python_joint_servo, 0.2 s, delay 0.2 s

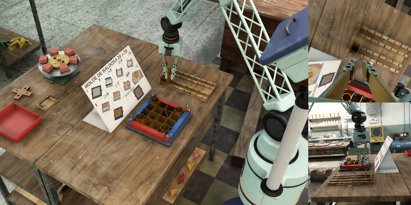R joints 21 39 105 1 36 51, 736 -260 112, -1 2 -100, -96 -29 0, 20. Torso joints 166. Base. Camera -54 1171 1403, 39 -62 -68, -85 -53 0
arm.servo_j([0.360, 0.687, 1.837, 0.023, 0.629, 0.893])
arm.gripper.move(0.020)
torso.move(0.166)
base.move(0.000, 0.000, 0.000)

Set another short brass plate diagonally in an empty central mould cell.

arm.servo_j([0.438, 0.767, 1.645, -0.004, 0.731, 1.023])
